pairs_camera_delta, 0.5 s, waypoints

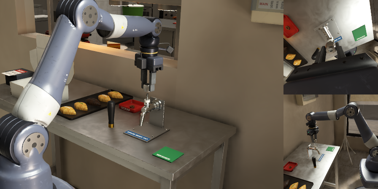R 23 -30 1270, -2 94 33, 63 27 -73, 34. Base. Camera 576, 3 -95 -33

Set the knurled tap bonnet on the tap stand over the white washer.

position x=-3 y=+23 z=+9 rotation rx=+0.0 ry=-0.6 rz=+0.2 grip=-32 | base forward=+0 left=+0 turn_left=+0.0
